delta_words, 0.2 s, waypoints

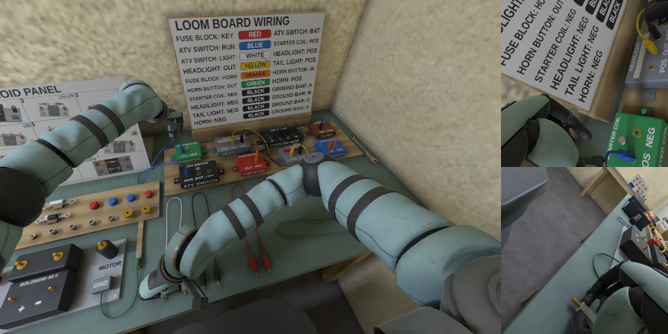R -186 548 93, 0 100 0, -96 0 -26, 1, tips 14 28 90, 16 48 90, 6 37 54. L -229 422 518, -10 99 3, -24 1 -97, 13, tips 13 -22 104, 13 -57 105, 6 -37 63. Base. Head -16 43. Camera 545, 2 74 67, 100 -3 0

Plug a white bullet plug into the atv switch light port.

R up 1 close 1t501508497i501495497m500500499 L right 0 close 1t500500500i500500500m499500500 B500500500 E499500
